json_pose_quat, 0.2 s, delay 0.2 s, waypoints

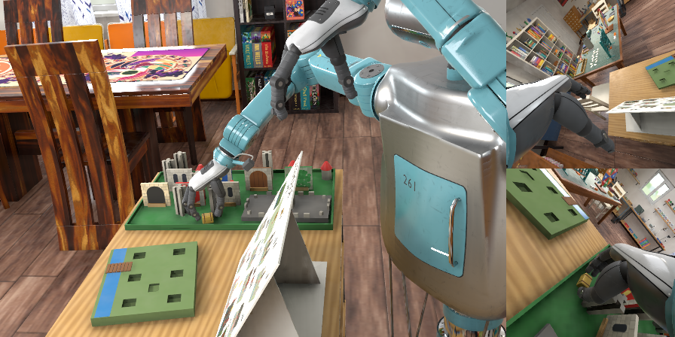R 408 -488 32, 0 0 -100, 95 -30 0, 35, tips 15 24 124, 21 72 125, 4 75 125. L 433 99 475, 0 0 -100, -100 0 0, 96, tips 15 12 123, 21 -106 124, 4 -106 125. Base. Camera 859 812 734, -38 -84 -40, -89 44 -8
{"right": {"position": [0.408, -0.488, 0.032], "rotation": [0.001, -0.806, -0.592, 0.000], "gripper": 0.035, "thumb": [0.015, 0.024, 0.124], "index": [0.021, 0.072, 0.125], "middle": [0.004, 0.075, 0.125]}, "left": {"position": [0.433, 0.099, 0.475], "rotation": [0.000, 0.707, -0.707, -0.001], "gripper": 0.096, "thumb": [0.015, 0.012, 0.123], "index": [0.021, -0.106, 0.124], "middle": [0.004, -0.106, 0.125]}, "base": [0.000, 0.000, 0.000]}

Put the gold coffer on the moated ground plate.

{"right": {"position": [0.408, -0.489, 0.029], "rotation": [0.001, -0.804, -0.595, 0.000], "gripper": 0.037, "thumb": [0.015, 0.023, 0.124], "index": [0.021, 0.073, 0.125], "middle": [0.004, 0.072, 0.125]}, "left": {"rotation": [0.000, 0.707, -0.707, 0.000]}}
